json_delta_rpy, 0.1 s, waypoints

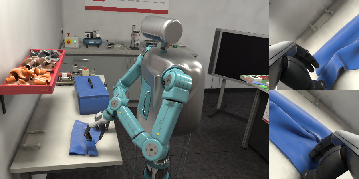R 351 -80 19, 1 -1 -100, 94 -35 2, 32, tips 15 23 124, 21 70 125, 4 70 125. L 396 107 83, 2 0 -100, -100 1 -2, 32, tips 15 -23 124, 21 -70 125, 4 -71 125. Base. Camera 441 1133 768, -21 -91 -37, -98 20 6

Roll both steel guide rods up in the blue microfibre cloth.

{"right": {"position": {"x": 0.0, "y": -0.2, "z": -2.1}, "rotation": {"roll": 0.0, "pitch": -0.1, "yaw": 0.4}, "thumb": {"thumb_x": -0.1, "thumb_y": 0.9, "thumb_z": 0.3}, "index": {"index_x": 0.0, "index_y": 0.1, "index_z": 0.0}, "middle": {"middle_x": 0.0, "middle_y": 0.1, "middle_z": 0.0}}, "left": {"position": {"x": 0.2, "y": -0.9, "z": 0.1}, "thumb": {"thumb_x": -0.1, "thumb_y": 0.1, "thumb_z": 0.0}, "index": {"index_x": -0.5, "index_y": 0.2, "index_z": 0.7}, "middle": {"middle_x": 0.0, "middle_y": -0.1, "middle_z": 0.0}}, "base": {"forward": 0.6, "left": 0.0, "turn_left": 0.0}}
